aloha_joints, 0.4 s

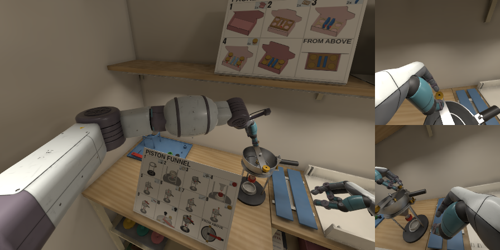R joints 58 100 -80 119 17 1 125, 518 -445 175, 27 71 -65, 93 -36 0, 10, tips 21 37 153, 23 80 154, 8 54 93. L joints 94 15 -88 90 55 -55 87, 731 -251 268, -8 -47 -88, -99 13 2, 14, tips 21 -34 153, 23 -82 155, 9 -55 92. Torso joints 553. Base. Camera 139 11 695, 85 9 -52, 10 -99 0
[1.642, 0.266, -1.529, 1.576, 0.956, -0.968, 1.511, 0.11, 0.021, -0.034, 0.153, 0.023, -0.082, 0.155, 0.009, -0.055, 0.092, 1.004, 1.740, -1.399, 2.081, 0.293, 0.017, 2.178, 0.08, 0.021, 0.037, 0.153, 0.023, 0.080, 0.154, 0.008, 0.054, 0.093, 0.553, 0.000, 0.000, 0.000]

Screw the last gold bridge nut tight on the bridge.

[1.642, 0.100, -1.546, 1.592, 0.683, -1.539, 2.238, 0.11, 0.021, -0.034, 0.153, 0.023, -0.081, 0.155, 0.009, -0.055, 0.093, 1.005, 1.739, -1.401, 2.080, 0.293, 0.017, 2.178, 0.08, 0.021, 0.036, 0.153, 0.023, 0.080, 0.154, 0.008, 0.054, 0.093, 0.553, 0.000, 0.000, 0.000]
